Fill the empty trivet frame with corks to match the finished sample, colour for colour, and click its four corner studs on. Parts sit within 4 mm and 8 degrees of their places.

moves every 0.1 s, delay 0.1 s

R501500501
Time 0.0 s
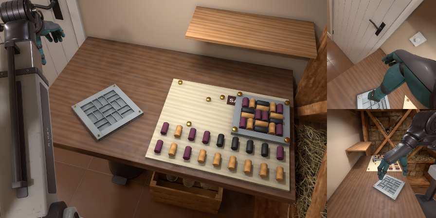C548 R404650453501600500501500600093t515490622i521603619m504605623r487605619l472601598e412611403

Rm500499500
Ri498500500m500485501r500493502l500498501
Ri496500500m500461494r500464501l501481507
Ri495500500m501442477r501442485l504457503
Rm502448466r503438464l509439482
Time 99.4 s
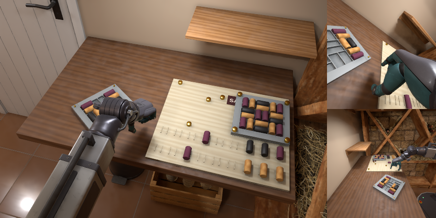C548 R483695410503600506550493586039t515508622i515587623m506536587r492531578l482533570e460649360

R545500474501492499500
R545501474501492499500
R545501474502493499500
R544502475502493499500
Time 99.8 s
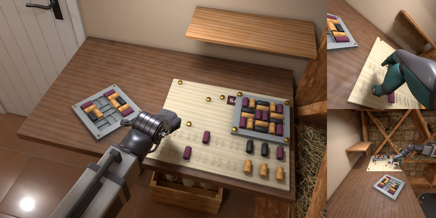C548 R503695399503600509539491592039t515508622i515587623m506536587r492531578l482533570e478650348

R539503477501492498500
R533505481501492498500
R524508487500494499500
R515509492500496500500
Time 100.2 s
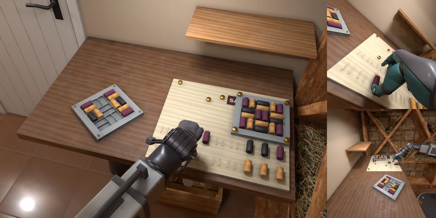C548 R517697391503599511530488595039t515508622i515587623m506536587r492531578l482533570e494652339

R506505497
hold
hold
R499507501t500501500i500497500
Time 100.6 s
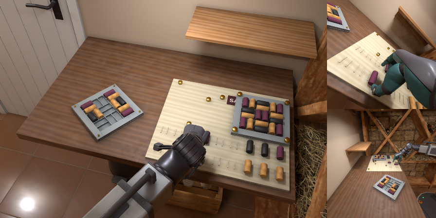C548 R521699388503599512526488596039t515508622i515587623m506536587r492531578l482533570e499654337

R499514501t500504500i500494500
R499516501t500508500i500491500
R499512501t500510500i500490500
R499508501t500508500i500489500
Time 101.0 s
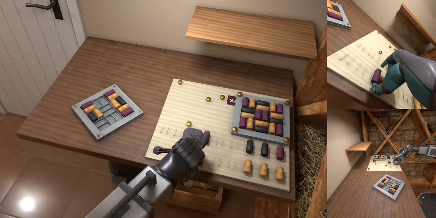C548 R521704388503599512526488596030t515513622i515579623m506537587r492531578l482533570e498657337

R500505501t500506500i500489500
Rt500499500i500494500
Ri500498500m500499499r500500499
Rt500504499i501494499m500498496r500499496l501499497
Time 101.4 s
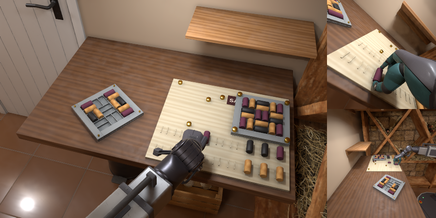C548 R521706388503599512526488596024t515516622i515573623m506537587r492531578l482533570e498659337

R500499501t500510498i501492499l502499496
R500490501t501510498m500498496r500499496
R497479502t501514497i501488498m500498496r500499496l502500496
R486474506499504500500t501513498m500498496r500499496l501499496
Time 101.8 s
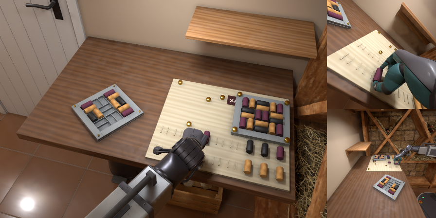C548 R521703388503599512526488596021t515517622i515572623m506534583r492530574l483532566e498658337

R473473512498509501500m500499496r500499496
R460481517498511501500m501499496r500499496l501499496
R452491521498512501500m501499496r500499496l501500496
R448498523498511501500m500499496r500499496
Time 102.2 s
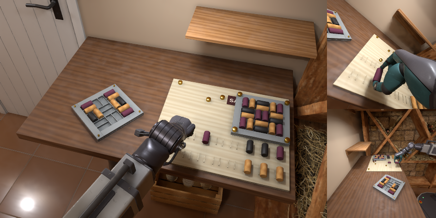C548 R508693393503600509538490592020t515517622i515571623m507533578r492529570l484530561e487649341

R447500523498511502500m500499496r500499496l500500498
R447501523498511502500m500499496r500500496l500500498
R448500523498511501500
R448500523498511502500m500500497r500500497
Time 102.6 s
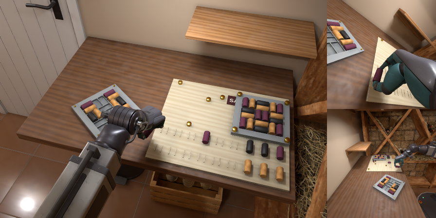C548 R485693403503600505553494584019t515517622i515571623m507532573r492528566l483531557e465648350

R448501522499511502500
R448502523498511502500
R450503522498511502500
R454505521498511502500
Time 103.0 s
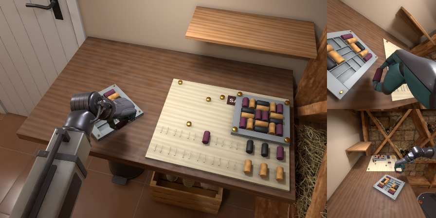C548 R466693411502600503565496576020t515517622i515571623m507532571r492528565l483531557e445647361

R461507517498510501500
R473510512498508501500
R486511507499506501500
R495507503
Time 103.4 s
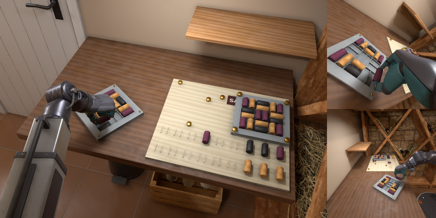C548 R448697418501600500577499564020t515517622i515571623m507532571r492528565l483531557e429649372

R499502501500501501500
hold
hold
hold
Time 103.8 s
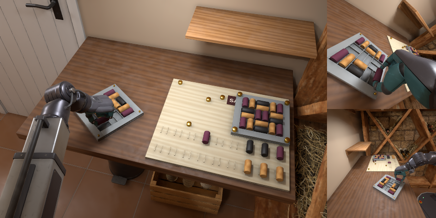C548 R447698418500600500578500563020t515517622i515571623m507532571r492528565l483531557e427650373

hold
hold
R501500500
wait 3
R501507501
R501514500
R501516500
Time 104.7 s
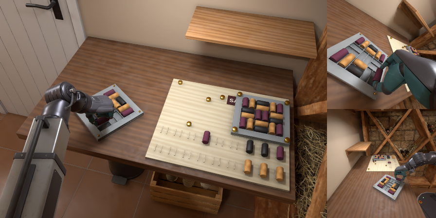C548 R448699418500600500578500563020t515517622i515571623m507532571r492528565l483531557e428651373

R501513500
R501510501
R500507501
R500503500
